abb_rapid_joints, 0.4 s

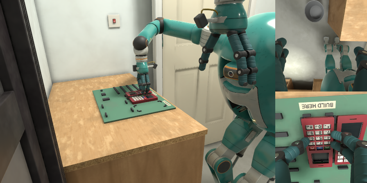R joints 113 90 -91 120 -83 74 141, 445 -293 42, 0 2 -100, -3 100 2, 40, tips 0 -31 145, 12 26 146, -12 26 146. L joints 137 84 -81 117 -61 98 -26, 414 217 243, 0 0 -100, 0 -100 0, 126, tips 0 75 145, 12 -74 147, -12 -74 147. Torso joints 383. Base. Camera 735 570 354, -27 -90 -33, -95 31 -5
T_ROB_R: MoveAbsJ [112.5,90.3,-91.2,119.5,-82.7,73.8,140.7], vmax, fine, tool0;
T_ROB_R: g_MoveTo 40.5;
T_ROB_R: Set_thumb [0.0,-31.2,144.7];
T_ROB_R: Set_index [11.5,26.4,146.1];
T_ROB_R: Set_middle [-11.5,26.4,146.0];
T_ROB_L: MoveAbsJ [137.2,83.9,-80.7,116.7,-60.8,97.7,-25.6], vmax, fine, tool0;
T_ROB_L: g_MoveTo 126.1;
T_ROB_L: Set_thumb [0.0,75.1,145.4];
T_ROB_L: Set_index [11.5,-74.1,146.5];
T_ROB_L: Set_middle [-11.5,-74.1,146.5];
Set_torso [382.9];
Set_base [0.0,0.0,0.0];

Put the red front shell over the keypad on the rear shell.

T_ROB_R: MoveAbsJ [112.2,89.9,-91.2,119.3,-82.9,73.6,140.7], vmax, fine, tool0;
T_ROB_R: g_MoveTo 25.6;
T_ROB_R: Set_thumb [0.0,-25.7,143.5];
T_ROB_R: Set_index [11.5,21.0,144.7];
T_ROB_R: Set_middle [-11.5,22.1,145.2];
